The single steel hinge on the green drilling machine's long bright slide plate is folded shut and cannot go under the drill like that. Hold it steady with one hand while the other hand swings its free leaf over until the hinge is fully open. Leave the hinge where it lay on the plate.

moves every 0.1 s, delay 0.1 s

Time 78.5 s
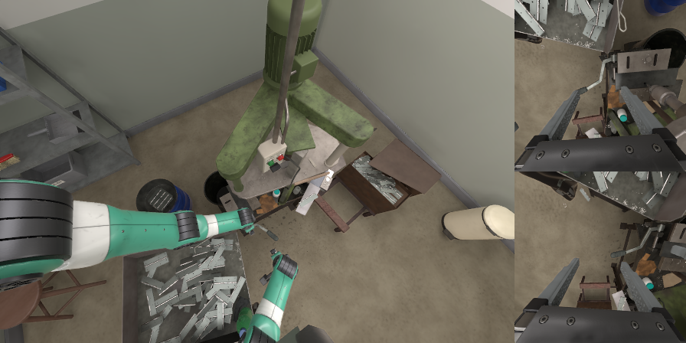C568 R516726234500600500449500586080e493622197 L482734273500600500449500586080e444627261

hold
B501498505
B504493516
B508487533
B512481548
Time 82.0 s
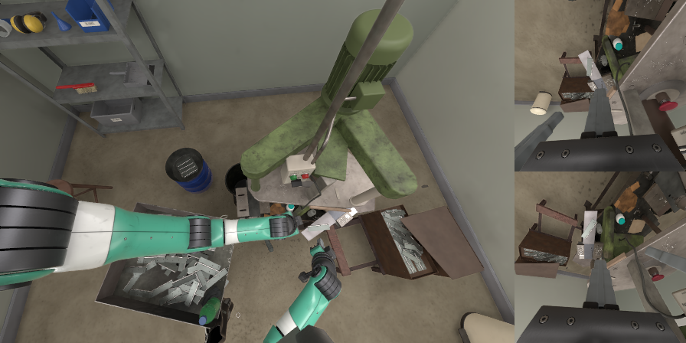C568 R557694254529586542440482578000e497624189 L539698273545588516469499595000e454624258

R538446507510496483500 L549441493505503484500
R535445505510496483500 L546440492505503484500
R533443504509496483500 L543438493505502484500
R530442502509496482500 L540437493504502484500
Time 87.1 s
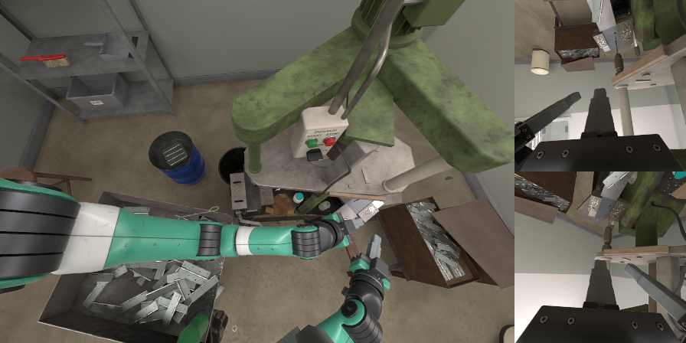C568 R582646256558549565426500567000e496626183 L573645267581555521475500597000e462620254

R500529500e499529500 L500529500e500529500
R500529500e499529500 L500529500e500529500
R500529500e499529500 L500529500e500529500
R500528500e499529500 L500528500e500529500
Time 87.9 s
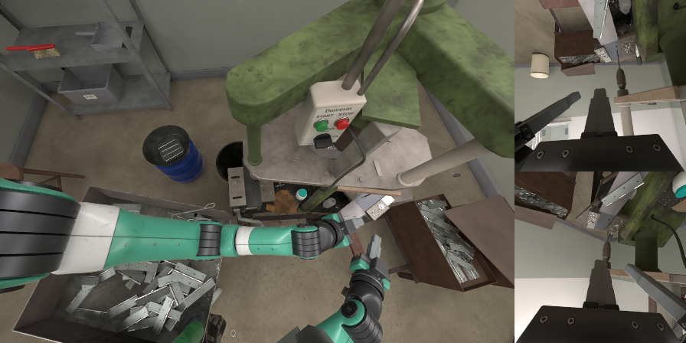C568 R582646256558549565426500567000e496626182 L573645267581555521475500597000e462620254

R500528500e499529500 L500529500e500529500
R500528500e499529500 L500528500e500529500
R500526500e499529500 L500526500e500529500
R500524500e500529500 L500523500e501529500
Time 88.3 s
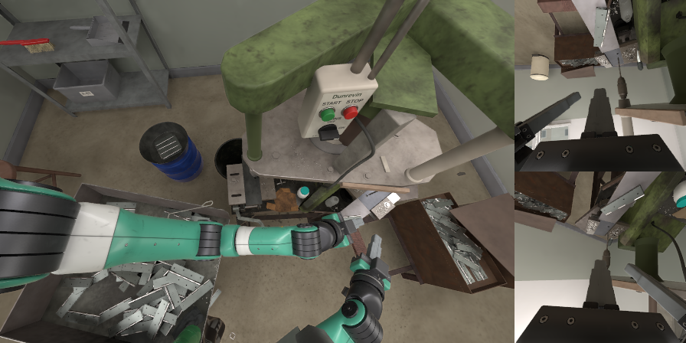C568 R582645256558549565426500567000e496626183 L573645267581555521475500597000e462620254

R500519500e500525500 L500520500e501525500
R500515500e500519500 L500515500e500519500
R500511500e499512500 L500511500e500512500
hold
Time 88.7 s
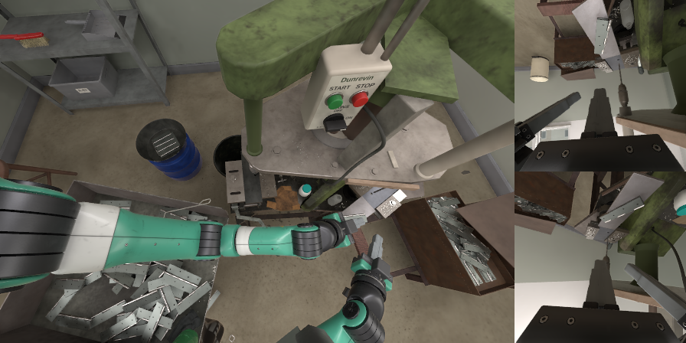C568 R582644256558549565426500567000e497625183 L573643267581555521475500597000e463619254

hold
hold
hold
hold
R500505500e499505500 L500505500e500505500
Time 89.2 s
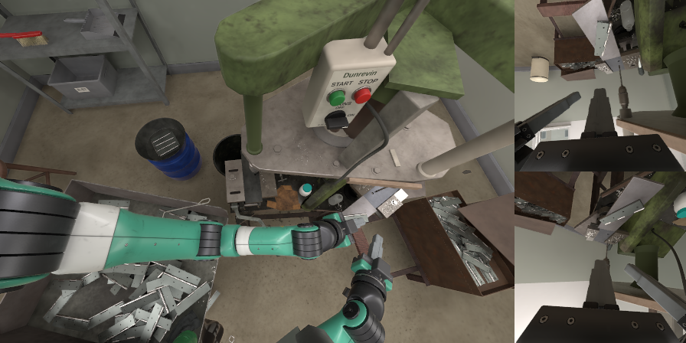C568 R582644256558549565426500567000e497625183 L573643267581554521475500597000e463619254

R500512500e499512500 L500512500e500512500
R500522500e499521499 L500522500e500521500
R500531500e498527499 L500530500e499527500
R500534500e498530499 L500534500e499530500
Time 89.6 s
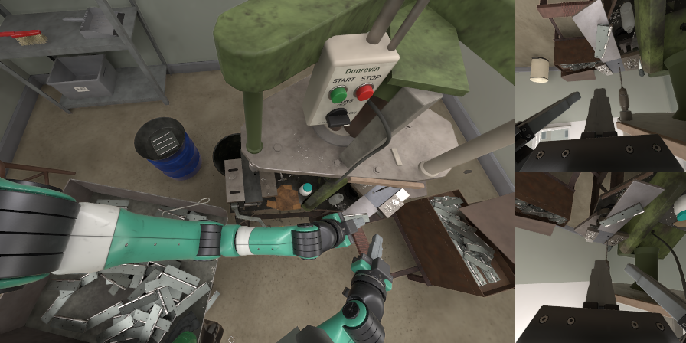C568 R582644256558549565426500567000e497625183 L573644267581555521475500597000e463619254

R500535500e498530499 L500535500e499530500
R500530500e499530499 L500532500e499529500
R500529500e499529500 L500530500e500529500
R500528500e499529500 L500528500e500529500
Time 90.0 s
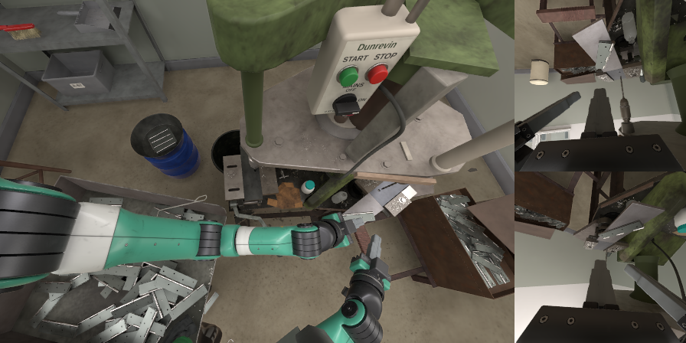C568 R582646256558549565426500567000e496626182 L573645267581555521475500597000e462620254

R500526500e500529500 L500525500e500529500
R500519500e500525500 L500518500e501525500
hold
hold
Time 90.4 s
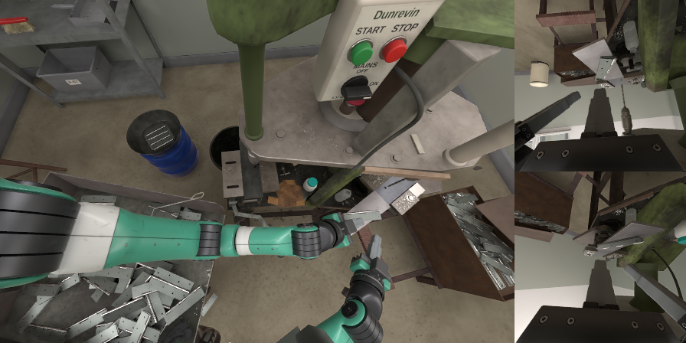C568 R582645256558549565426500567000e496626183 L573644267581555521475500597000e463620254

hold
hold
R500503503502499498500 L503504504499500500500
R500506507503498495500 L506506508498499500500
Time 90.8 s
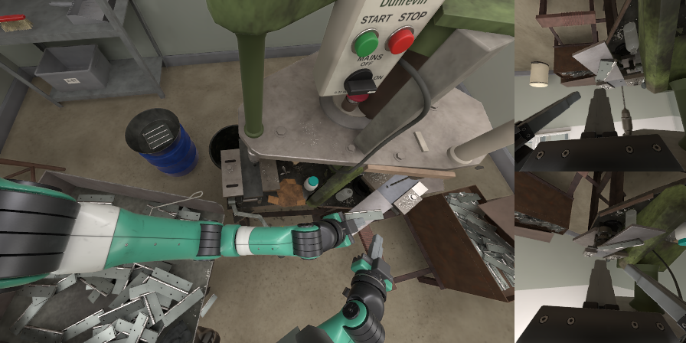C568 R582644256558549565426500567000e497625183 L573643267581555521475500597000e463619254

R501509513506496492500 L512510515497499501500
R501511517508494489500 L516513520496498502500
R501514520510493487500 L520516524495498502500
R501516520510494486500 L521518525495498502500
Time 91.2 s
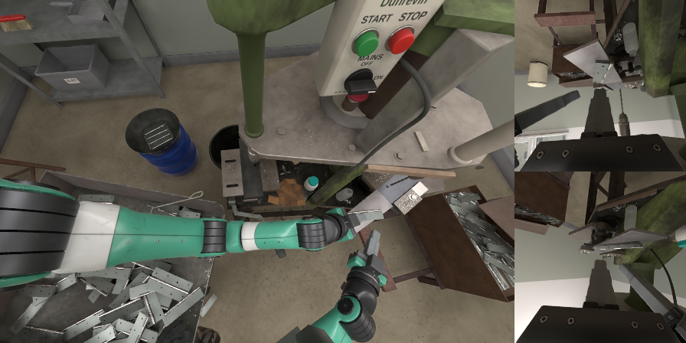C568 R582646260559540570423502563000e496626182 L576646271580556521473503596000e466618256

R501520516508495488500 L518520523495499502500
R501522512506497490500 L513521518496499501500
R501520506 L508518511
R501516503 L504513505
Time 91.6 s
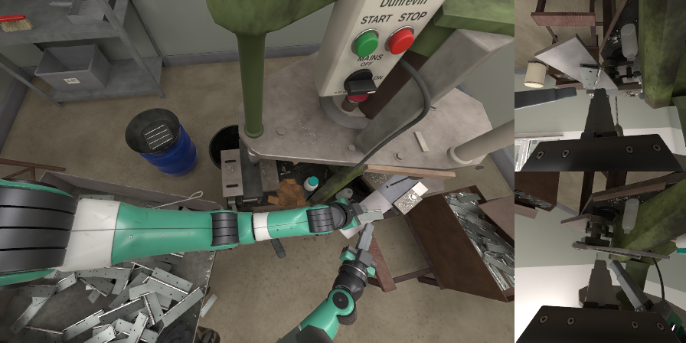C568 R583652265559525577420507559000e497625183 L582652278579558519472507596000e472613260

R500511501 L501509501
R500507501 L500506500
R500505502 L499505500
R500504501 L498505500
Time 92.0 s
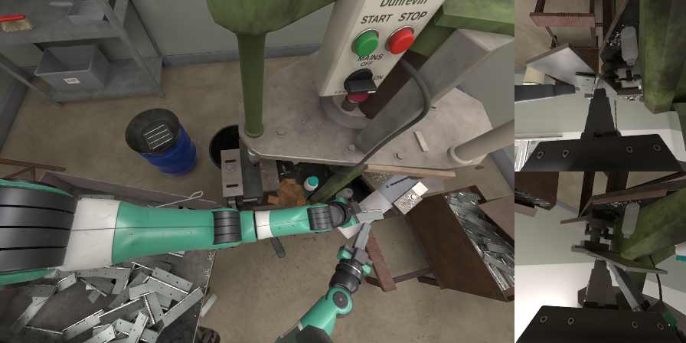C568 R583656266559524577420508559000e498625184 L583655279579558519472508596000e474612260

R500503501 L497507499
R500503500 L496508498
L496509498
hold
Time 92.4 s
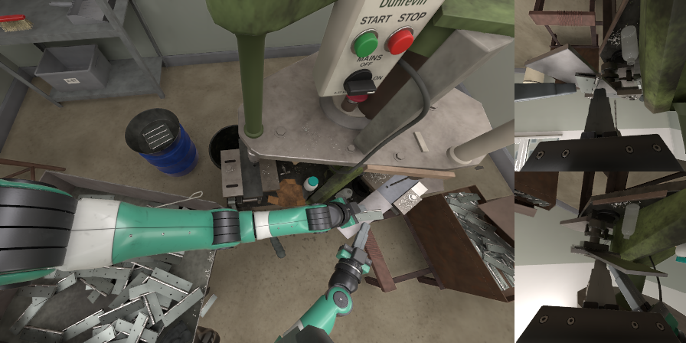C568 R583656266559524577420508559000e498625184 L583655278580557519472508596000e473612260

hold
hold
R499501500
R499499501 L496508498
R499499502
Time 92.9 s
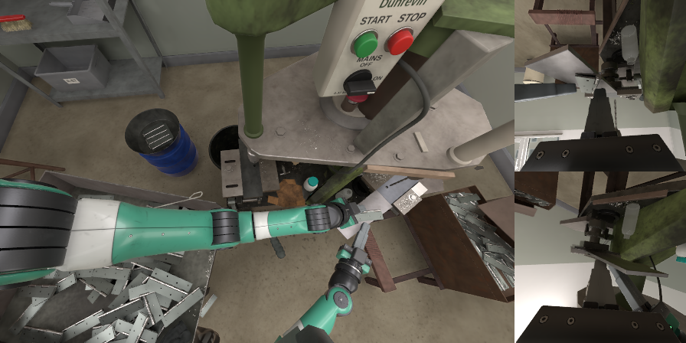C568 R583656266559524577420508559000e498625184 L583655278580557519472508596000e473612260

R498499503500500500500 L497508497
hold
hold
R499499499
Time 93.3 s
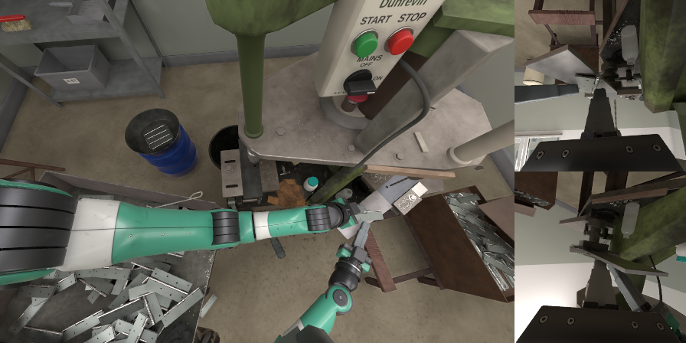C568 R583656267559524577420508559000e498625185 L583655278580557519472508596000e473612260

R499498499
R499496500
R500495500
R500493501
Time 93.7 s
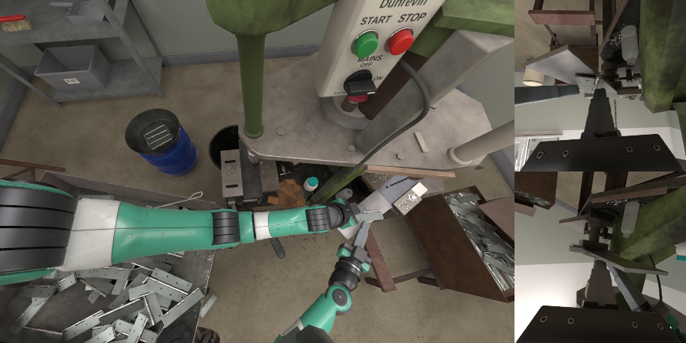C568 R583656267559524577420508559000e498625185 L583655278580557519472508596000e473612260

R499491502
R499491503
R499491504
R499493504
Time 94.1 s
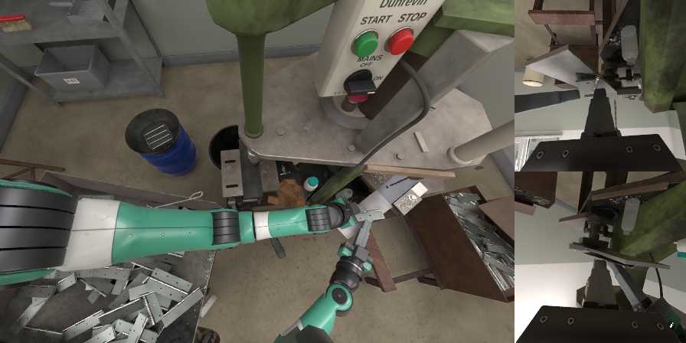C568 R583653268559524577420508559000e498625185 L583655278580557519472508596000e473612260

R499494504
hold
hold
hold
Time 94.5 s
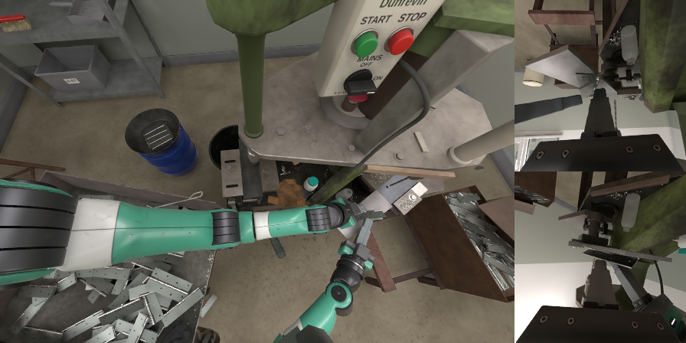C568 R583651269559524577420508559000e498625185 L583655278580557519472508596000e473612260

R499500501
hold
hold
hold
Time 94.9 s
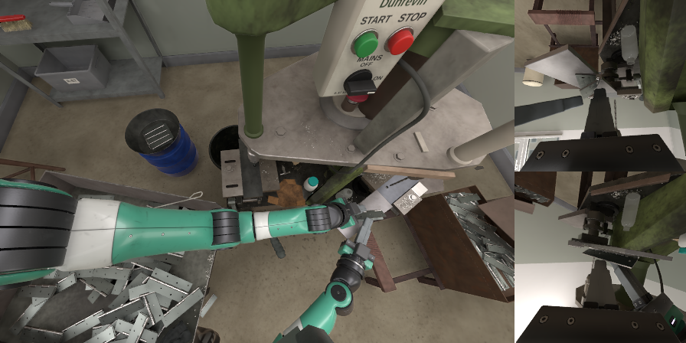C568 R583651269559524577420508559000e498625185 L583655278580557519472508596000e473612260

R499501497 L497508498
R499502494 L497507499
R498506491501500502500 L498505500
R497510490502501503500 L499503500
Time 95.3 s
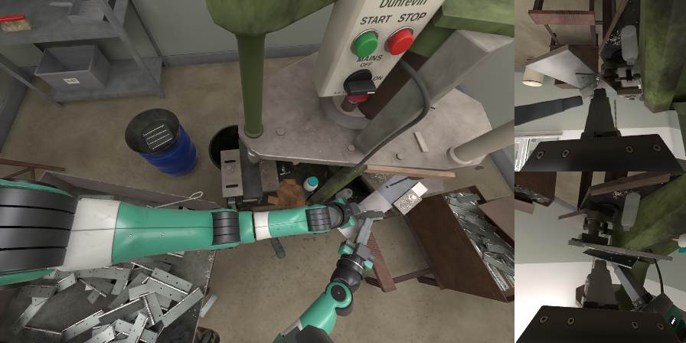C568 R582651269559524577420508559000e498625185 L583655278580557519472508596000e473612260

R494512493503501504500 L500500501
R493512497 L501495501
R493509501502501502500 L505488499
R494507504 L510482496501500501500
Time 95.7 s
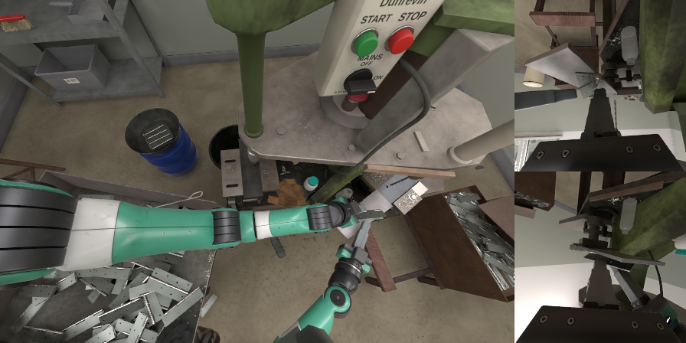C568 R581654267559524577420504560000e497625184 L583655279579558519472508596000e473612260

R496505504 L515481488502501501500
R498504503 L517485481503502501500
R499504502 L515491474504503501500
R500504500 L512496472505503501500
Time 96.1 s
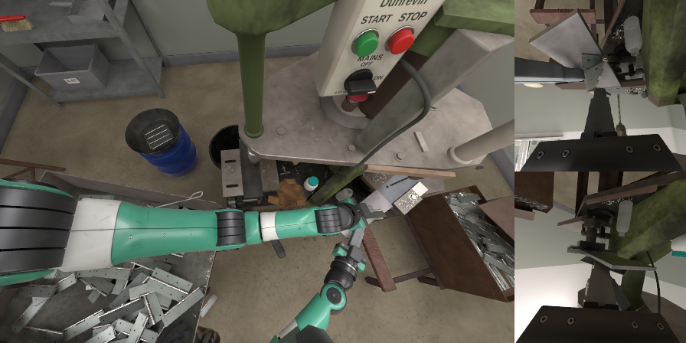C568 R580656268559523577420503561000e496625184 L586650276579559519472506596000e477609259

R500505500 L508504474504503501500
L505510478503503501500
R500505500 L502515486502502501500
L501515492
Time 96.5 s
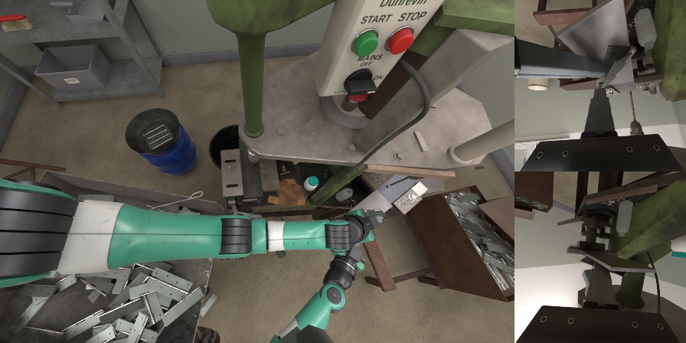C568 R580656268560523577420503561000e496625184 L589650268579559519475501597000e480606255

L500511497
hold
L500503500
hold
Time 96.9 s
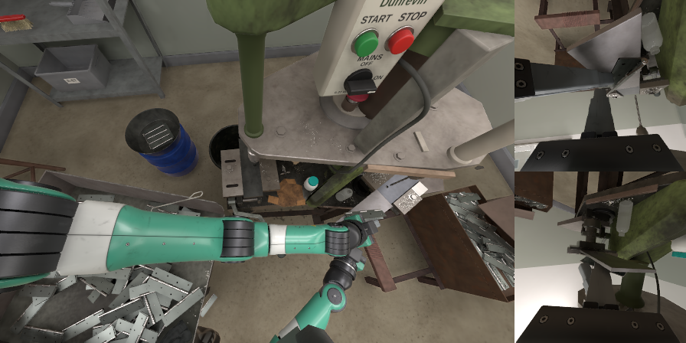C568 R580656268559522577420503561000e496625184 L590654266579559519476500597000e481604255

hold
hold
L499501502
L499502504
L499502505504503501500
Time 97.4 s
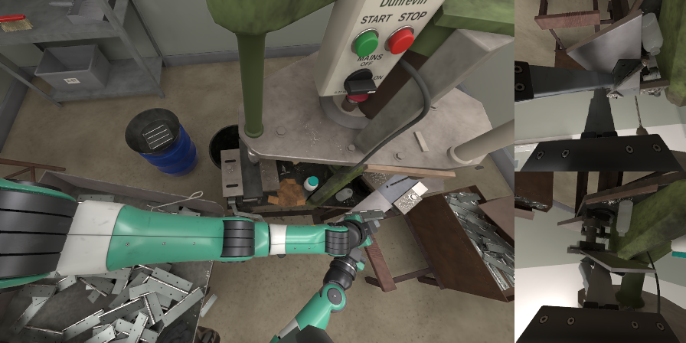C568 R580656268559522577420503561000e496625184 L590654266579559519476500597000e482604255

L499500506507506502500
L499498505510507502500
L498495505510507502500
L498494505506504501500
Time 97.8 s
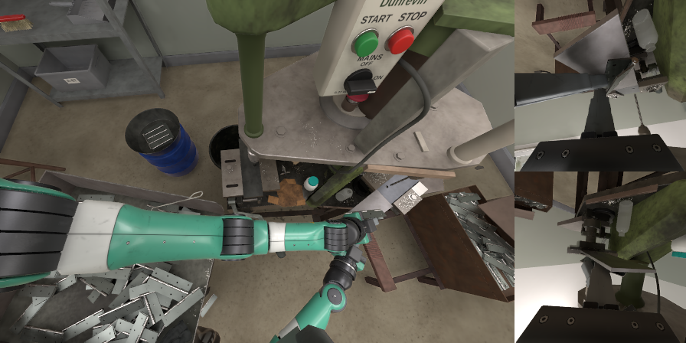C568 R580656268559522577420503561000e496625184 L589654268579559519482493598000e481605255

L497492507501501500500
L497492511494495499500
L496492514488491497500
L496495518484488496500
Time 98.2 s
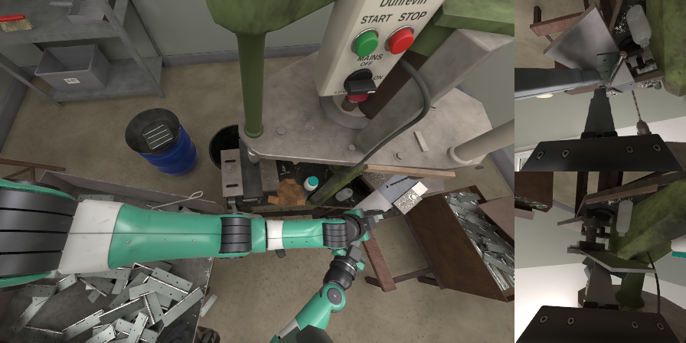C568 R580656268559522577420503560000e496625185 L589652270579559519482492598000e480606256

L495498519481486495500
L495502519482486496500
L495505517483487496500
L495508515484488496500
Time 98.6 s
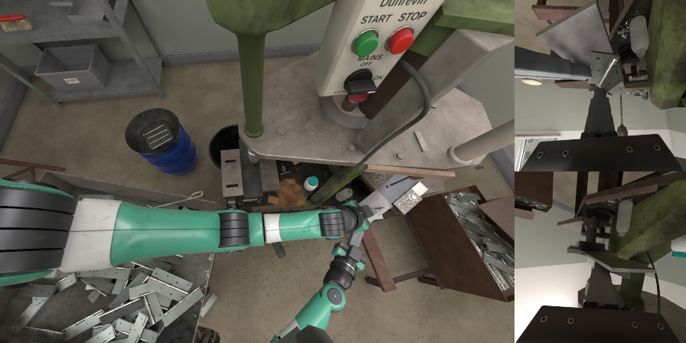C568 R580656268559522577420503560000e496625184 L588651276579559519468512594000e479607259

L495510512485489496500
L495510509487490497500
L496510505490492497500
L497508503493495498500
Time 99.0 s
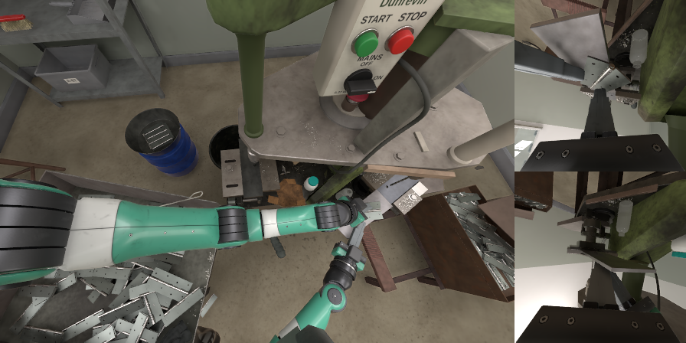C568 R580656268559522577420503560000e496625184 L586654279579559519458528587000e478608261

L498507501495497499500
L499505500
L499504500
hold
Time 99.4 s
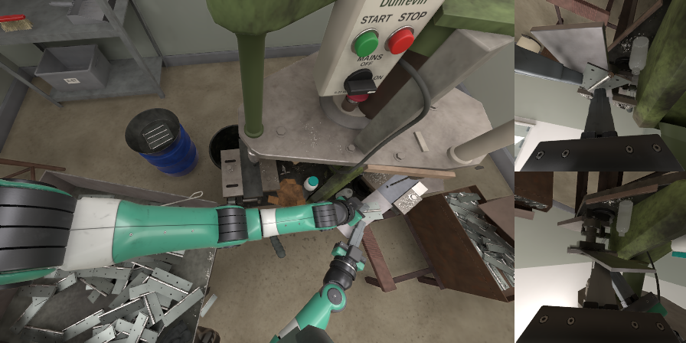C568 R580656268559522577420503561000e496625184 L586656280579559519456533583000e477608261

L499502500500499500500
hold
hold
hold
hold
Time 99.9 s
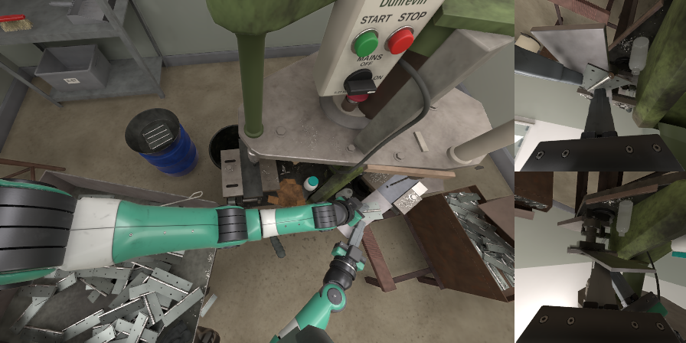C568 R580656268559522577420503561000e496625184 L586656280579558519455533583000e477608261

R500501500500500500500 L500500500
R500497499 L499497500500500500500
R500491495 L497490498503502500500
R499485489499501501540 L493484494507504500540
R498481477498501501540 L487479487511506500540
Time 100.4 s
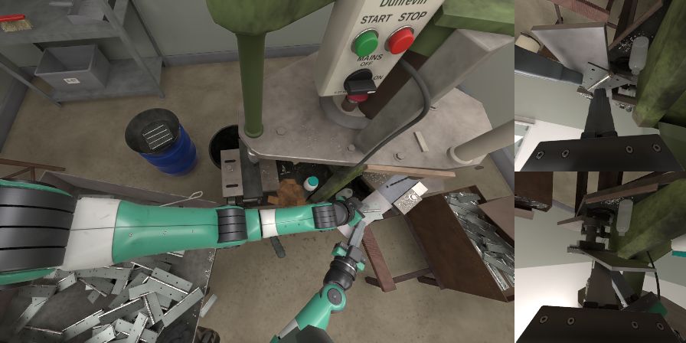C568 R580655268559522577420502560000e496625184 L585655280579558519455533583000e477609261

R497480465498501502540 L480477481514508500540
R495481452497501502540 L474477475515509499540
R494482445497502503540 L469479471516509499540
R494485443497502503535 L468483469516509500540
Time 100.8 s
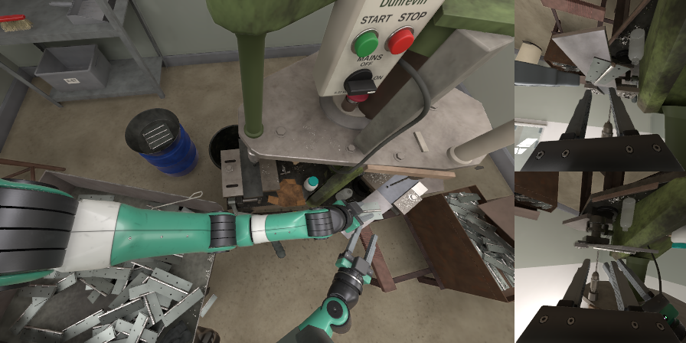C568 R579650259560525576421502561045e491627179 L580648275581555521462522590039e470615258

R494488445 L469486471516508500500
R495492454498501502500 L474490476514507500500
R496495464 L479493481511506500500
R498497478 L487496488507504500500
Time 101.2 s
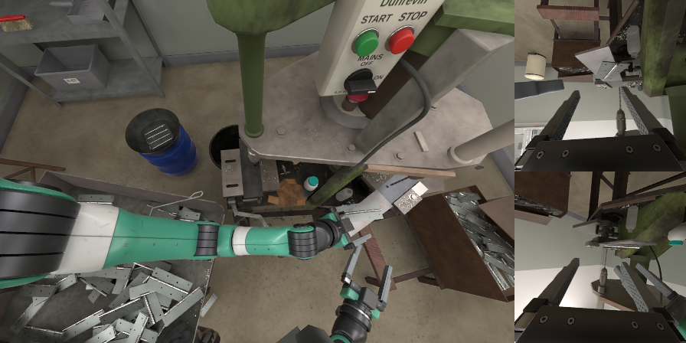C568 R577645242560529575422502562080e484629172 L571643266583552522470506595079e460621254

hold
R500499496
hold
hold
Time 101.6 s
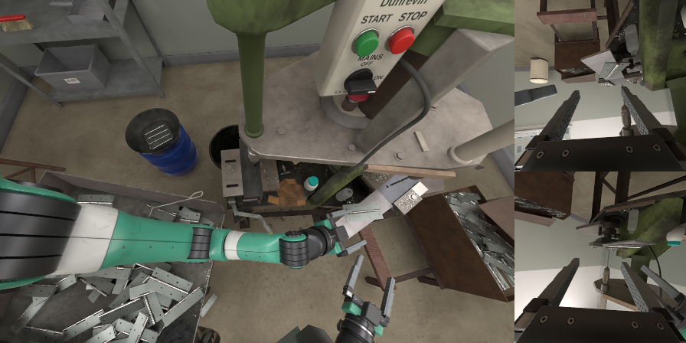C568 R576645236560530574422502562080e482629171 L567642263583550523474500597079e456623253

hold
hold
L500500500
hold
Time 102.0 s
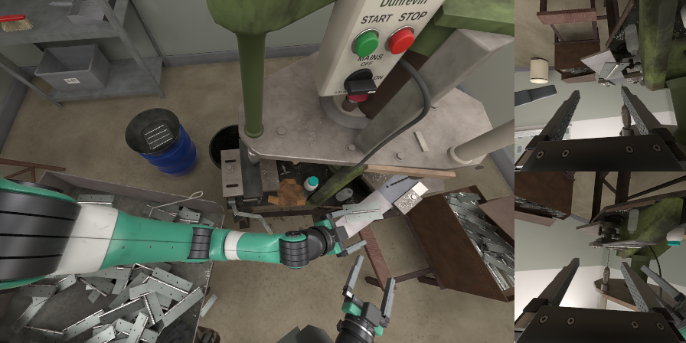C568 R576645236560530574422502562080e481629171 L567642263583550523474500597079e456623253

hold
hold
hold
hold
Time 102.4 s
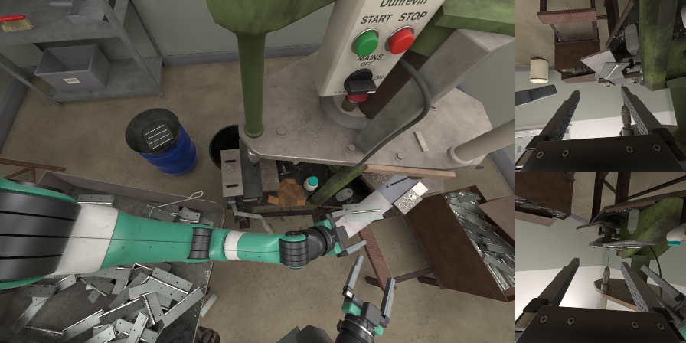C568 R576645236560530574422502562080e481629171 L567642263583550523474500597079e456623253

done
